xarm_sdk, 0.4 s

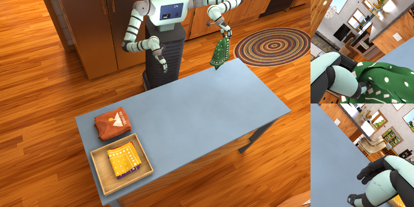R 543 -204 1012, 26 5 -96, 95 17 26, 31, tips 12 17 104, 18 61 105, 3 62 105. L 503 267 1163, 29 18 -94, -79 -50 -34, 0, tips 13 -36 103, 18 -48 105, 3 -47 104. Base. Camera 1513 -589 2098, -54 18 -82, 29 96 3
right.set_servo_cartesian([543.1, -203.9, 1012.5, 164.8, -0.3, 100.2])
right.set_gripper_position(330)
right.move_thumb(12.3, 17.4, 104.3)
right.move_index(17.5, 61.1, 105.4)
right.move_middle(3.3, 61.5, 105.2)
left.set_servo_cartesian([502.8, 266.9, 1163.4, -159.9, -0.2, -57.6])
left.set_gripper_position(0)
left.move_thumb(13.3, -35.8, 102.6)
left.move_index(18.0, -48.0, 104.8)
left.move_middle(3.5, -46.9, 104.3)
base.move(0.0, 0.0, 0.0)

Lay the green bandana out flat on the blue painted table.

right.set_servo_cartesian([544.9, -204.5, 1011.4, 164.9, -0.4, 100.2])
right.set_gripper_position(331)
right.move_thumb(12.2, 17.5, 104.3)
right.move_index(17.6, 61.0, 105.4)
right.move_middle(3.2, 61.4, 105.3)
left.set_servo_cartesian([504.9, 266.1, 1162.6, -160.0, -0.2, -57.6])
left.move_thumb(14.6, -48.5, 97.4)
left.move_index(17.0, -37.1, 100.5)
left.move_middle(3.7, -42.3, 102.3)
base.move(-27.8, -68.1, 8.2)
